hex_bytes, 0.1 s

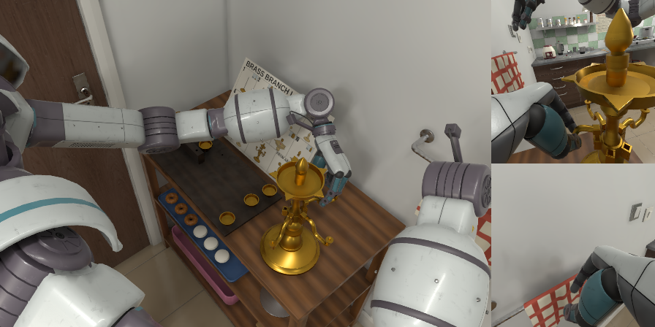R 465 674 540, 9 81 58, 99 0 -16, 11, tips 21 36 153, 23 81 155, 8 54 92. L 205 906 703, -24 88 -40, -65 16 75, 0, tips 22 -46 153, 24 -72 155, 9 -56 79. Base. Camera 1117, 0 74 67, 100 0 0

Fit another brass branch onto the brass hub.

800800800800800800E8B8008008008008008008008008007F180681D800800800FFF800800800800800800800800800800800800
